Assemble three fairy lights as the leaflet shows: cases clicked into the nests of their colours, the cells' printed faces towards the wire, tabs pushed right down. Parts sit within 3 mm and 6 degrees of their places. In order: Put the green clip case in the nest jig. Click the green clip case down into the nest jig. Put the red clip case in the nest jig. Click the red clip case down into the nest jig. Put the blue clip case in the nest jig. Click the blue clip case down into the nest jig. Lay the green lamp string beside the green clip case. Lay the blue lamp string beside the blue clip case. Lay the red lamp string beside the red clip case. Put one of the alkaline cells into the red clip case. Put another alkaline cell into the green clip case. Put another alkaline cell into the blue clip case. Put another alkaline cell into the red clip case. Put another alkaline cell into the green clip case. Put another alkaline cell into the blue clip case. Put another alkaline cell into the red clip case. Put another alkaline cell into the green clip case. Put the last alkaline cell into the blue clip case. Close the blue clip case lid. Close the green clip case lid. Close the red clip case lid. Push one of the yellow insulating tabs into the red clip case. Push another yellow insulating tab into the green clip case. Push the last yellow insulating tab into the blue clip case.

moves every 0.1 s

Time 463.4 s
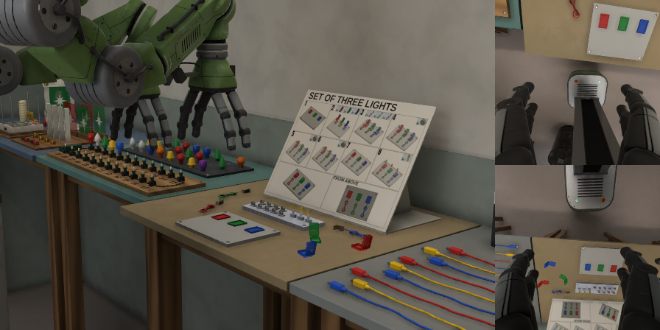C513 R481569599500600500433500574126t518426647i518574647m482574647r482426647e441534539 L440577645500600500567500426126t518574647i518426647m482426647r482574647e375537611

R499500499 L499500499
B503502500
B511508500
B522517500
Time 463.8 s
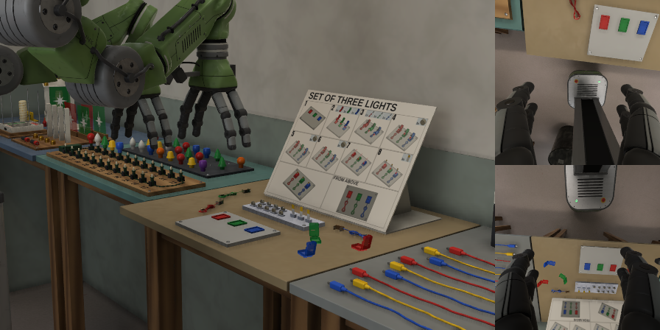C513 R482568602500600501433499574126t518426647i518574647m482574647r482426647e442534544 L441577648500600501567501426126t518574647i518426647m482426647r482574647e376537616

B533525500
R501501508 L501502508 B542532500
B549537500
L501501504 B552539500
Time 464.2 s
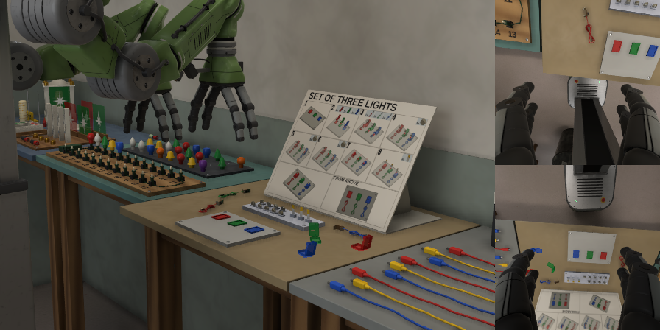C513 R486569624500600500433500574126t518426647i518574647m482574647r482426647e446534561 L445577670500600500567500426126t518574647i518426647m482426647r482574647e379537633

B552539500
B549537500
B544533500
B536527500
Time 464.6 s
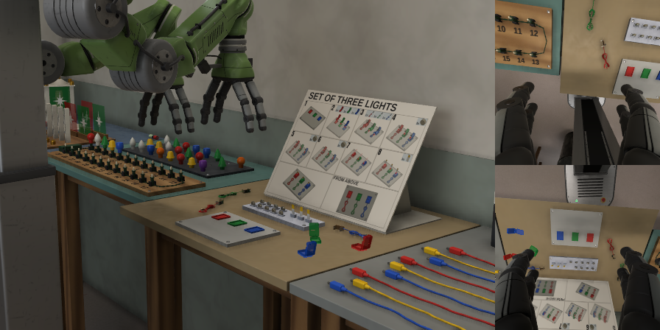C513 R491569649500600500433500574126t518426647i518574647m482574647r482426647e450534586 L450578695500600500567500426126t518574647i518426647m482426647r482574647e384537658

B527520500
B516513500
hold
hold
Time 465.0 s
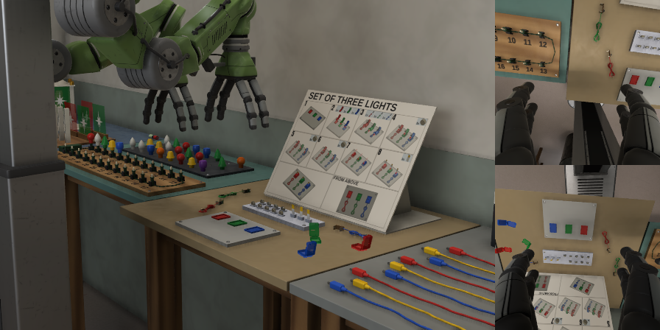C513 R492569656500600499433500574126t518426647i518574647m482574647r482426647e452534595 L451578702500600499567500426126t518574647i518426647m482426647r482574647e385537667

hold
hold
hold
hold
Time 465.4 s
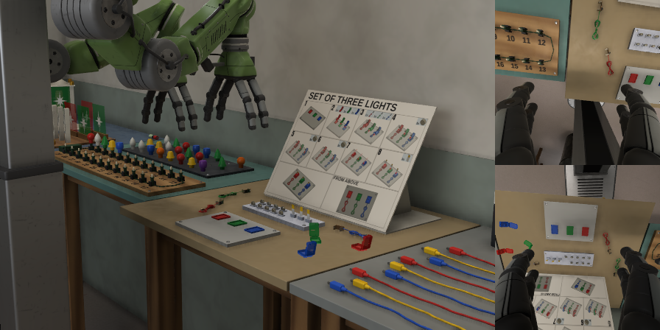C513 R492569655500600500433500574126t518426647i518574647m482574647r482426647e452534595 L451577701500600500567500426126t518574647i518426647m482426647r482574647e385537667

hold
hold
hold
hold
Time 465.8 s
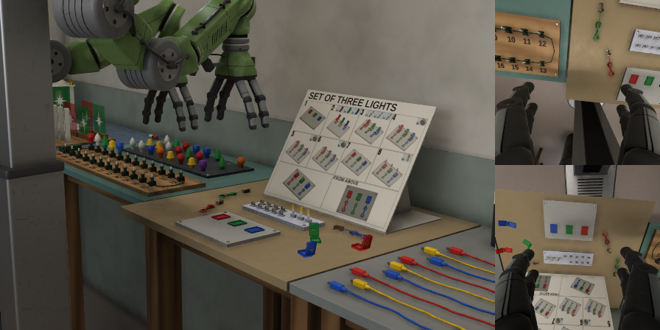C513 R492569655500600500433500574126t518426647i518574647m482574647r482426647e452534596 L451577701500600500567500426126t518574647i518426647m482426647r482574647e385537667

hold
hold
hold
hold
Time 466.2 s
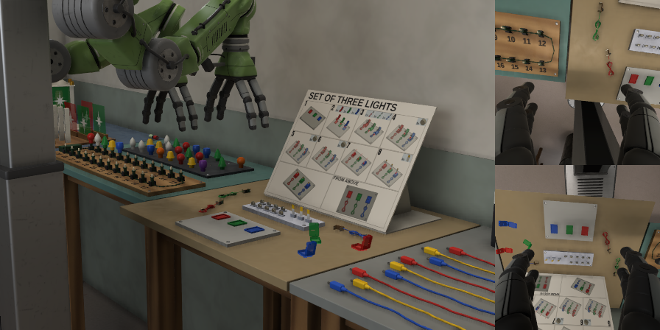C513 R492569655500600500433500574126t518426647i518574647m482574647r482426647e452534596 L451577701500600500567500426126t518574647i518426647m482426647r482574647e385537667

hold
hold
hold
hold
hold
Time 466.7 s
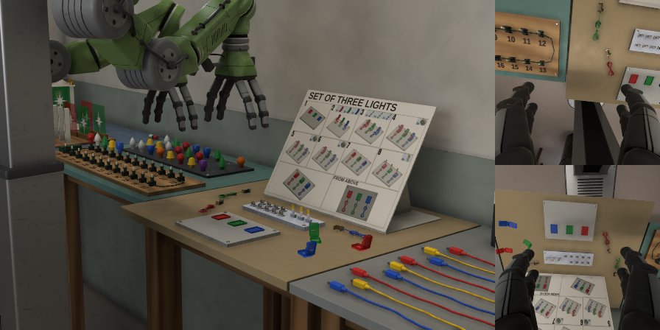C513 R492569655500600500433500574126t518426647i518574647m482574647r482426647e452534596 L451577701500600500567500426126t518574647i518426647m482426647r482574647e385537667

Rt500504500i500496500m500496500r500504500 L497501503499495501500
Rt500510500i500490500m500490500r500510500 L495502508498489502500
R499497500t500512500i500489500m500489500r500511500 L492503514497482503500
R499494500t500510500i500489500m500489500r500511500 L489504519495476504500
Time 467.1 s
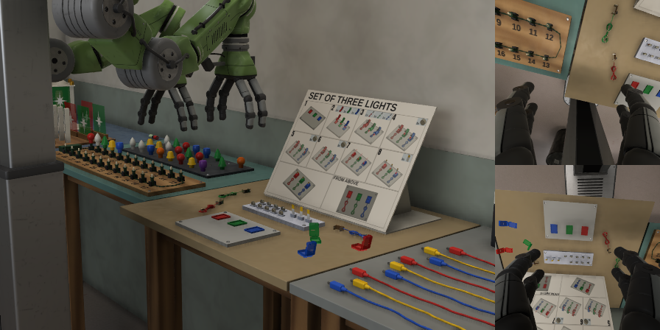C513 R492568655500600500433500574109t518438647i518563647m482563647r482437647e452533596 L448578705497600496580500440126t518574647i518426647m482426647r482574647e387537668

Rt500507500i500489500m500489500r500511500 L486506526493468504500
R500498499t500505500i500489500m500489500r500511500 L483507530491462504500
Rt500505500i500489500m500489500r500511500 L481509533489458503500
Rt500506500i500489499m500489499r500511499 L480509534489456502500e506499518
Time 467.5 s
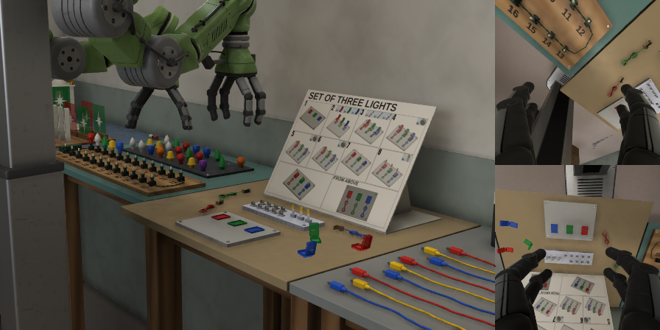C513 R492567655500600500433500574088t518445647i518549647m482549647r482451647e452532596 L442582717499598480600499491126t518574647i518426647m482426647r482574647e391537674

Rt500507499i500489494m500489494r500511494 L480508533489457500500e503498517
Rt500508500i500488489m500488489r500512489 L480507530490461499500e499499515
Rt500509498i500488486m500488486r500512486 L483506525492467498500e497502511
Rt500509494i500489489m500489489r500511489 L486505520494473498500e496502508
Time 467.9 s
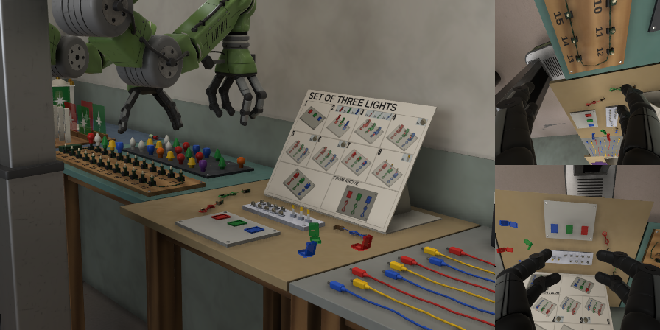C513 R492567655500600500433500574061t518456646i518533634m482533634r482467634e452532596 L435585729514594469590500543126t518574647i518426647m482426647r482574647e391536680

Rt500509491i500490494m500490494r500510494 L490503514497481498500e497503505
Rt500509488i500492498m500492498r500508498 L494502508498488499500e498503502
Rt500511490 L497500503
Rt500509494 L499499500500498500500
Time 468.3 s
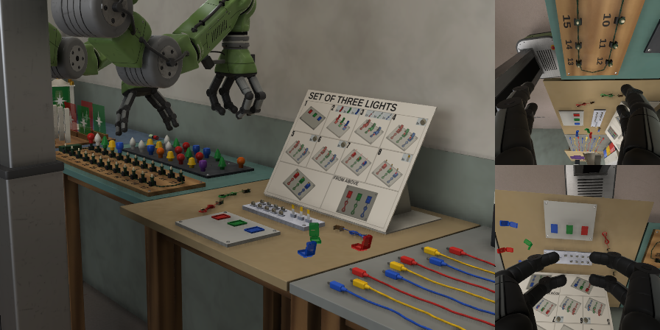C513 R492567655500600500433500574037t518471632i518523630m482523630r482477630e452532596 L433586733520593469583501556126t518574647i518426647m482426647r482574647e390537682

Rt500508497
Rt500498501i500496499m500496499r500504499
Rt500504499i500499500m500499500r500501500
Rt500504499i500501500m500501500r500499500
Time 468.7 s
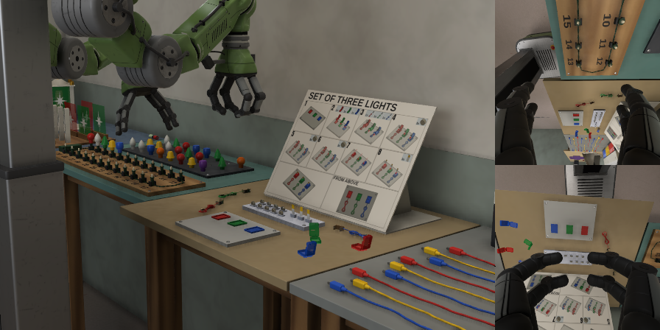C513 R492567655500600500433500574031t518474631i518521630m482521630r482479630e452532596 L433586732521593469583501556126t518574647i518426647m482426647r482574647e390537681

R499499499
R499499498
hold
hold
hold
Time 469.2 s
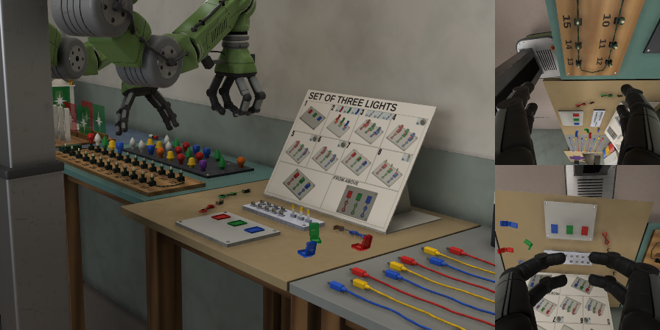C513 R492567655500600500433500574030t518477630i518523630m482523630r482477630e452532595 L433586732520593469583501556126t518574647i518426647m482426647r482574647e390537681

R499497499 L499497499
R499491499e500490500 L499490499e500491499
R499483499e500483500 L499483499e500483499
R499480499e500480500 L499480499e500480499
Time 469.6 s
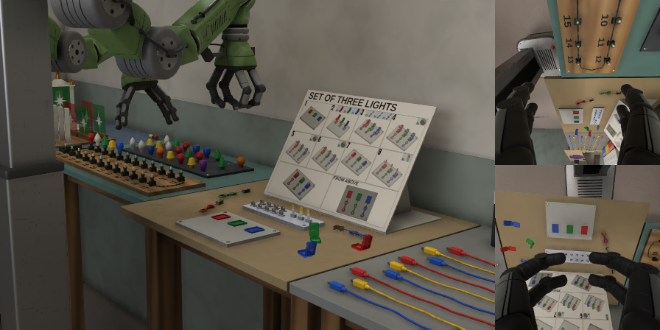C513 R492562655500600500433500574030t518477630i518523630m482523630r482477630e452528595 L433581733521593469583500556126t518574647i518426647m482426647r482574647e390533681

R499485499e500485500 L499485498e500485500
hold
R500498499 L500498499
hold
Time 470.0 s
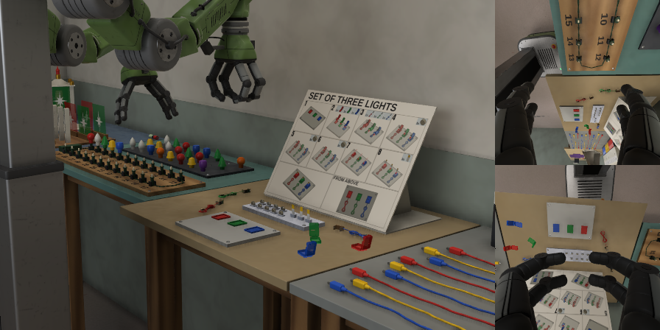C513 R492559655500600500433500574030t518477630i518523630m482523630r482477630e452525595 L433578732520593469583501556126t518574647i518426647m482426647r482574647e390530681

hold
hold
R502504495500498500500
R506509491499495501500
